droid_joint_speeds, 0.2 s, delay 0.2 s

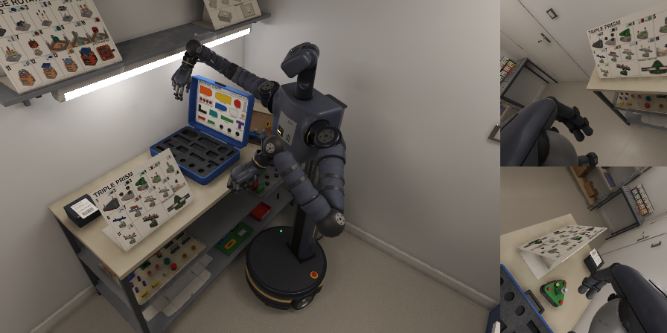R joints 70 83 -32 107 96 -95 -20, 434 -437 475, 5 -27 -96, 77 62 -13, 53, tips 15 13 124, 23 81 125, 6 81 125, -10 40 66, -22 39 59. L joints 58 53 -31 133 70 -100 41, 438 203 388, 0 0 -100, -94 34 0, 21, tips 15 -29 125, 24 -65 125, 7 -65 125, -10 -41 66, -21 -39 60. Torso joints 842. Base. Camera 817 954 1192, -37 -67 -64, -89 46 2

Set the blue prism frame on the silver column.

[-0.01, 0.01, 0.00, -0.01, 0.01, 0.01, -0.01, 0.45, 0.000, 0.000, 0.000, 0.000, 0.000, 0.000, 0.000, 0.000, 0.000, 0.000, 0.000, 0.000, 0.000, 0.000, 0.000, 0.03, -0.03, -0.02, -0.01, -0.01, -0.02, 0.01, 0.78, 0.000, 0.000, 0.000, 0.000, 0.000, 0.000, 0.000, 0.000, 0.000, 0.000, 0.000, 0.000, 0.000, 0.000, 0.000, 0.000, 0.000, 0.000, -0.49]
